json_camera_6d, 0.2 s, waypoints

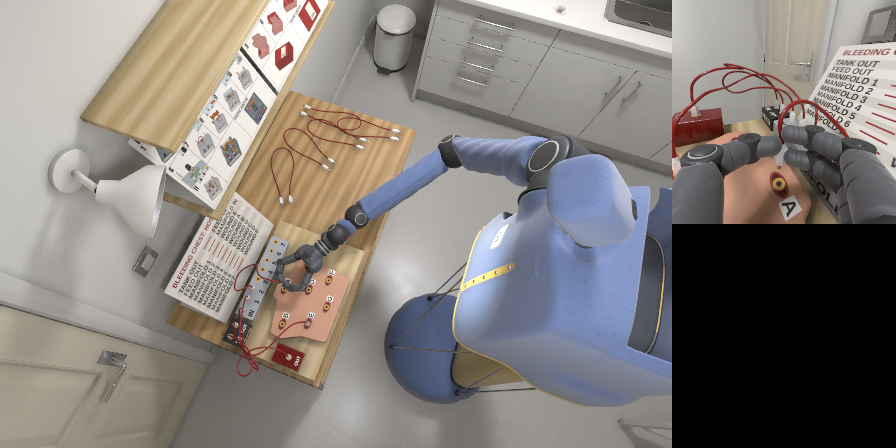R -194 210 1536, -76 65 -3, -63 -72 29, 0, tips 0 -14 159, 15 6 160, -15 11 161. Base. Camera 2438, 0 -38 -93
{"arm": {"position": [-0.194, 0.210, 1.536], "rotation": [-0.164, -0.240, -0.957, -0.635, -0.717, 0.289], "gripper": 0.000, "thumb": [0.000, -0.014, 0.159], "index": [0.015, 0.006, 0.160], "middle": [-0.015, 0.011, 0.161]}, "base": [0.000, 0.000, 0.000]}

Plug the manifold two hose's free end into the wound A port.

{"arm": {"position": [-0.197, 0.220, 1.557], "rotation": [-0.164, -0.237, -0.958, -0.627, -0.725, 0.287], "gripper": 0.000, "thumb": [0.000, -0.001, 0.151], "index": [0.015, -0.003, 0.155], "middle": [-0.015, -0.002, 0.154]}, "base": [0.000, 0.000, 0.000]}
